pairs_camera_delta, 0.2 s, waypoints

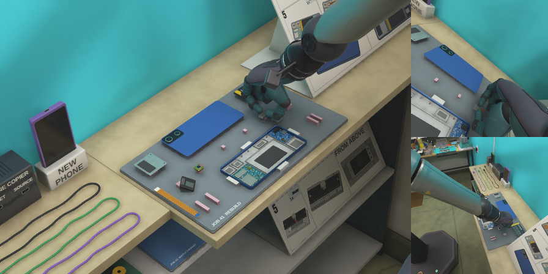R 112 -41 1299, 6 76 64, -73 -41 55, 0, tips 17 35 106, 18 57 108, 7 44 69, -10 41 61, -21 40 55. Camera 834, -6 -76 -64

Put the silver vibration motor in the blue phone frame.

position x=-8 y=+23 z=-29 rotation rx=-0.9 ry=+0.8 rz=+1.4 grip=-1 thumb thumb_x=+0 thumb_y=+3 thumb_z=-1 index index_x=+1 index_y=-2 index_z=-1 middle middle_x=+0 middle_y=+0 middle_z=+0 ring ring_x=+0 ring_y=+0 ring_z=+0 little little_x=+0 little_y=+0 little_z=+0
